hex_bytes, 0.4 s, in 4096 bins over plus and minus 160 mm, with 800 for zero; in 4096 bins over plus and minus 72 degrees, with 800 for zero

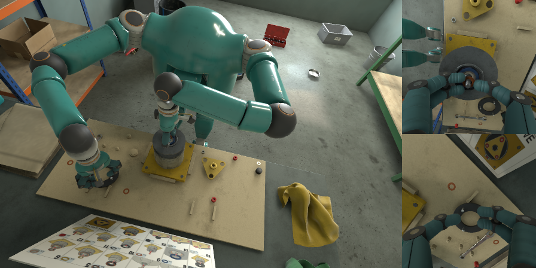R -245 670 273, 0 100 0, -84 0 -54, 26, tips 0 -22 130, 12 21 130, -12 21 131. L -41 598 402, 0 100 0, -12 1 -99, 13, tips 0 16 129, 12 -14 130, -12 -15 130. Base. Camera 766, 10 81 58, 99 -12 0

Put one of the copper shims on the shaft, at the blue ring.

800800800800800800CA48008008008008008008008008007FA7FC87D8007FF7F2FFF800805811800800800800800800800800800
